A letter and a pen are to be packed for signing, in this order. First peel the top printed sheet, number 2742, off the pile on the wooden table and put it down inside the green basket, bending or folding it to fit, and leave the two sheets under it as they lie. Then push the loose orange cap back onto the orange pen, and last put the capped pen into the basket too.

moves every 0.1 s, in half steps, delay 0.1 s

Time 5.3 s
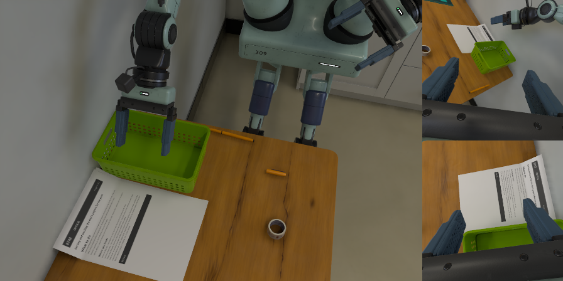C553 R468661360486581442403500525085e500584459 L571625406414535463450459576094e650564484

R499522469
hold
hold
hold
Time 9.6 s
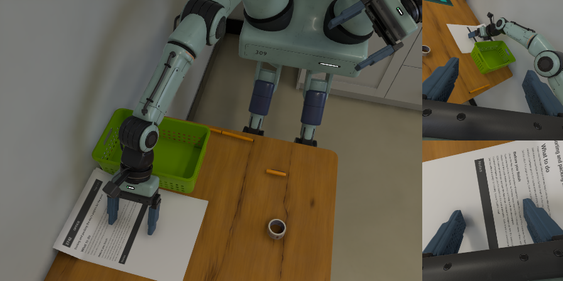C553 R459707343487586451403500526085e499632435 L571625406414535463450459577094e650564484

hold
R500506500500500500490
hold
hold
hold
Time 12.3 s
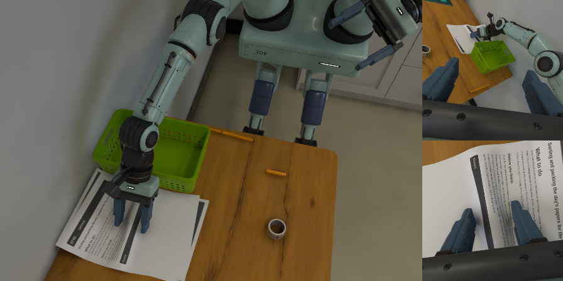C553 R458708343487586451403500526053e499632435 L571625406414535463450459577094e650564484

hold
hold
R500504502
hold
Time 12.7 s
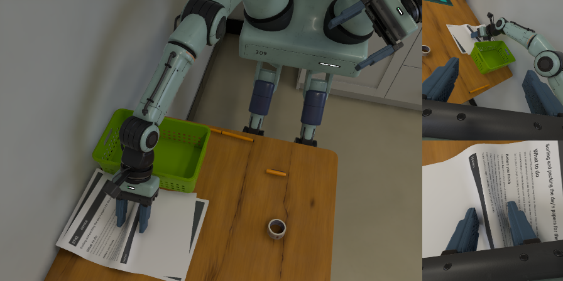C553 R459708343487586451403500526044e499632435 L571625406414535463450459577094e650564484

R500504502502500500490
R500504500502500500490
R500504500500500500490
R500504500500500500490
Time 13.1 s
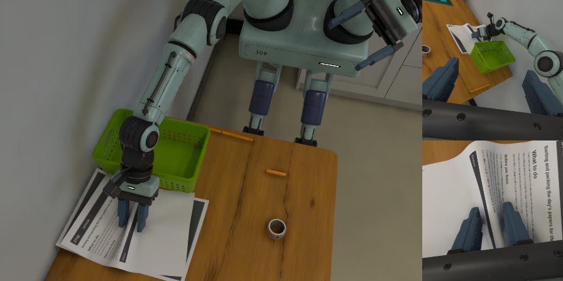C553 R459708343487586452403500526034e499632435 L571625406414535463450459577094e650564484

R500504502500500500497
hold
hold
hold
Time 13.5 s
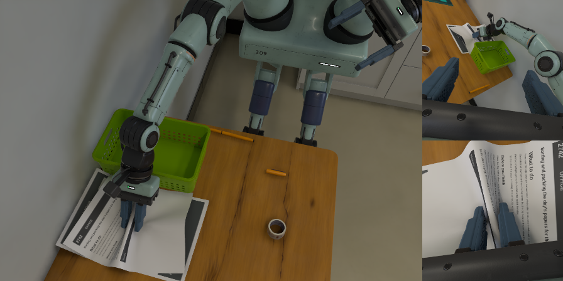C553 R459707343487586451403500526022e499632435 L571625406414535463450459577094e650564484

R500504502502500500490
R500504502502500500490
R500504500500498500494
R500504500500498500494
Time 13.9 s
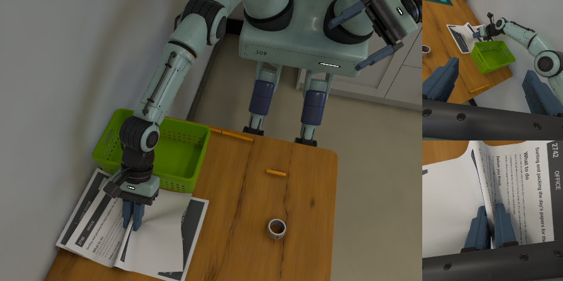C553 R459708343487586452403500526013e499632435 L571625406414535463450459577094e650564484

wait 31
R498502502
hold
R498504502
hold
hold
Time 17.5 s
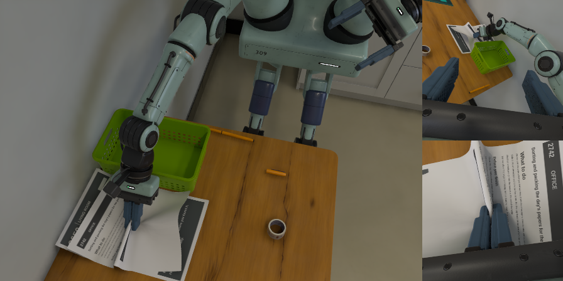C553 R459707343487586451403500525006e499632435 L571625406414535463450459577094e650564484

R500504500
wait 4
R500502500
hold
hold
hold
R500504500
hold
hold
R501480496
R503456492
R506428487
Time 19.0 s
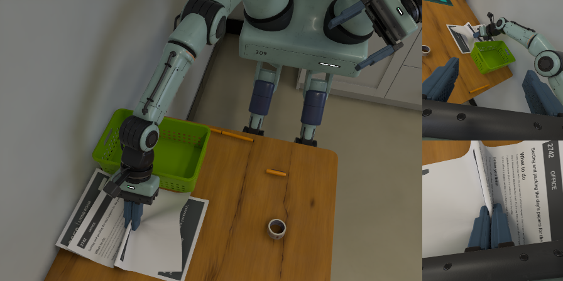C553 R459705343487586451403500525006e499631435 L571625406414535463450459577094e650564484

R510414487
R514396490500496500500
R519384497502490500500
R524374504502484500500
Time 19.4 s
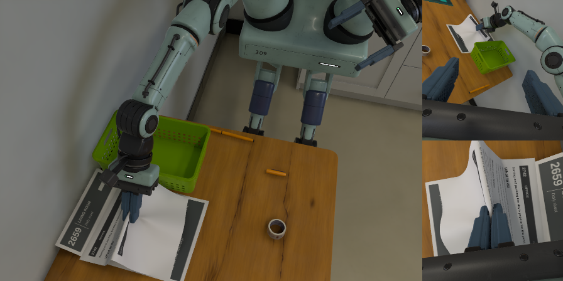C553 R461687341488586451403500523006e501622435 L571625406414535463450459577094e650564484

R527374512502480500500
R527384522502476500500
R526400532502472500500
R523428534504466501500
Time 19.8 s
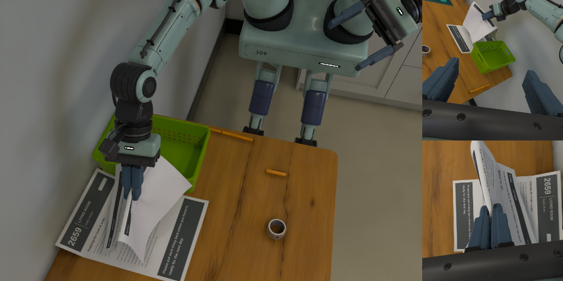C553 R466666344494587451400499509006e501607440 L571625406414535463450459577094e650564483

R517450533504460501500
R513470532504456501500
R513474532504454503500
R515476535504454503500
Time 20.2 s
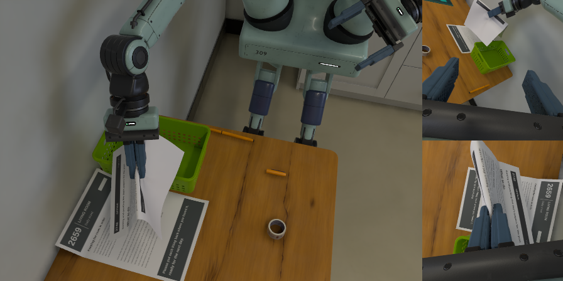C553 R468659350506588453401498484006e498601445 L571625406414535463450459577094e650564484

R514478539504454503500
R514482543504454501500
R512486544504454501500
R514486543504454501500
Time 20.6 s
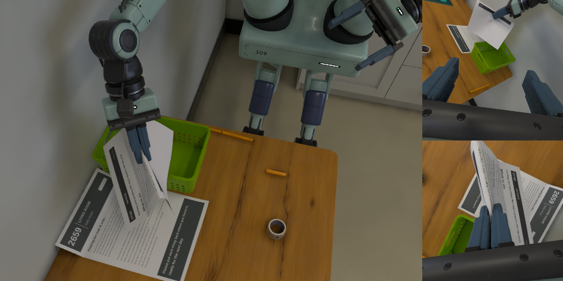C553 R471655357518589458410497456006e495599448 L571625406414535463450459577094e650564484

R512486544504454501500
R512488544504454501500
R507490546504454503500
R509492550504454503500
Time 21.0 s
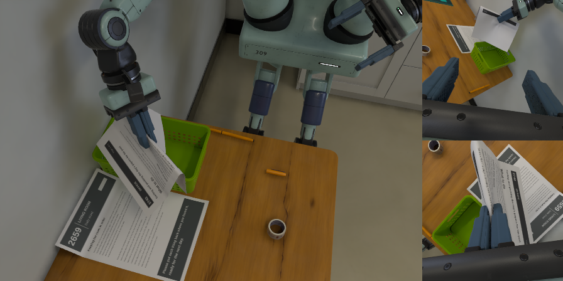C553 R473653364527590465424498436006e493598450 L571625406414535463450459577094e650564484

R506494555504454503500
R504500565504454501500
R503504571504454501500
R501510575504454501500
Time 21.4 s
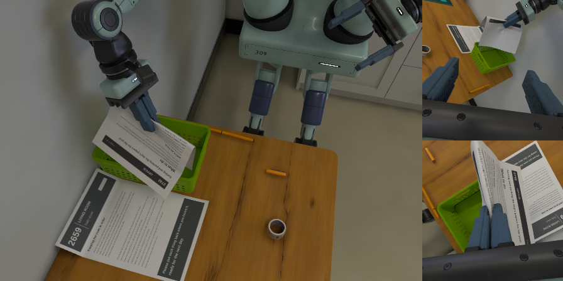C553 R474653376535591477448498415006e491595454 L571625406414535463450459577094e650564484

R499512573504456503500
R496514566504460503500
R498512554504466501500
R499508534504478501500
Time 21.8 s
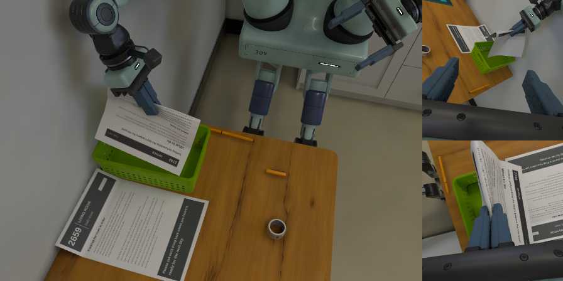C553 R473655388538592488471500404006e489592459 L571625406414535463450459577094e650564484

R500504516
hold
hold
R500500500
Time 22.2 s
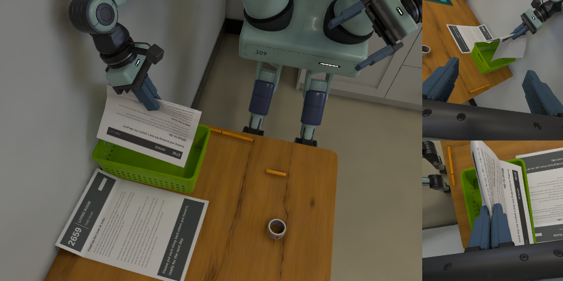C553 R473655390538592491475501403006e489591459 L571625406414535463450459577094e650564484

hold
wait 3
R502524510
R504552517
R502582516
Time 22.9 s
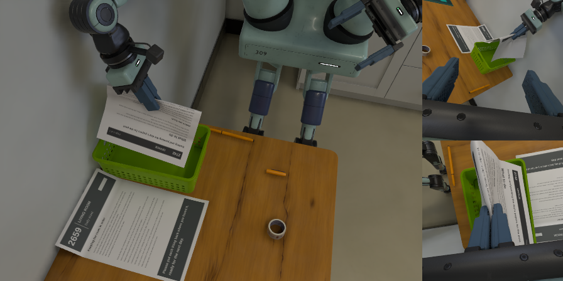C553 R473657391538592491475501403006e489591460 L571625406414535463450459577094e650564484

R499596508
R492602501499500504500
R486600498501500506500
R482596497502500510500
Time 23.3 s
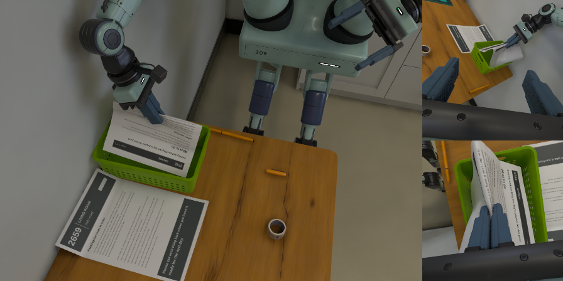C553 R473674392537592491475500403006e487595458 L571625406414535463450459577094e650564484

R482596497502500510500
R486588498
R490578497501500504500
R494570497
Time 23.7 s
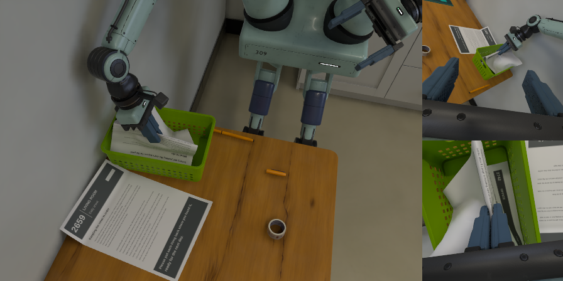C553 R470691392533594492475501403006e485603454 L571625406414535463450459577094e650564484

R496566497
R498560498
R500550498
R500532498
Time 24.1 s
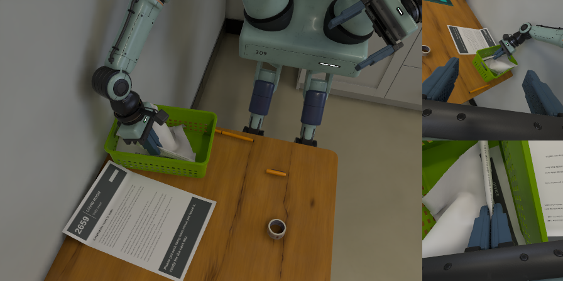C553 R469701392532594493475501403006e484608452 L571625406414535463450459577094e650564484

hold
hold
hold
R500500498
R501500492494496501500
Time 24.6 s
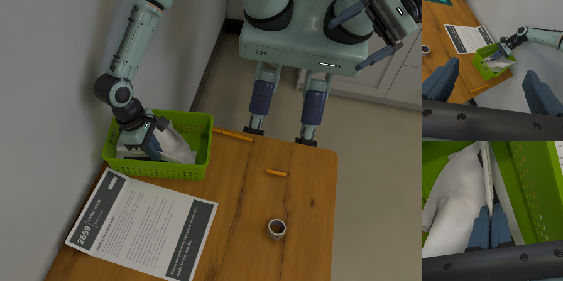C553 R469705391532594493475501403006e484610451 L571625406414535463450459577094e650564484

R502502484490492502500
R502502476486488502500
R502504472484486502500
R502504474484486502500
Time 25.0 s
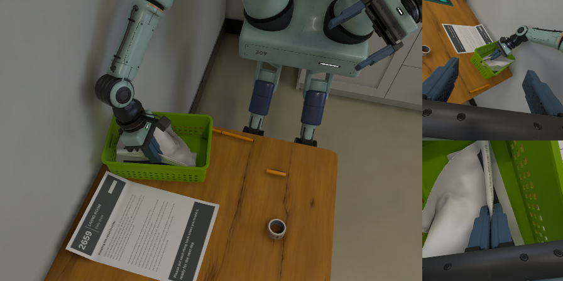C553 R470705388532594487481493402006e483611451 L571625406414535463450459577094e650564484

R501502478486488502500
R502500484
R501502492496496501500
hold
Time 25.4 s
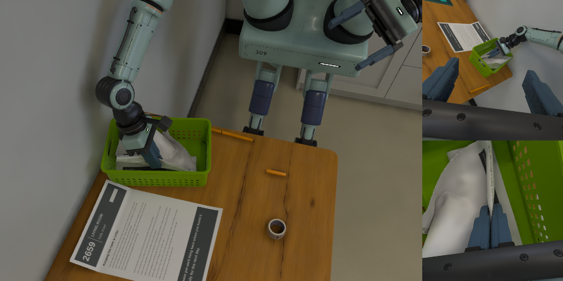C553 R470705385532593483487487402006e483612451 L571625406414535463450459577094e650564484

hold
hold
R498500502500506500500
R494500501500512502500
R491500503499518504500
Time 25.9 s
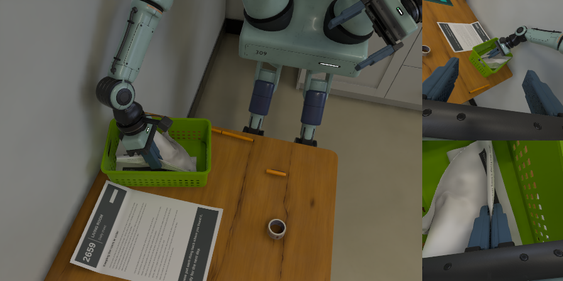C553 R470705385531593482484487402006e483611451 L571625406414535463450459577094e650564484

R489500504499520504500
R489502504501522504500
R489500504501522504500
R490500502501520504500
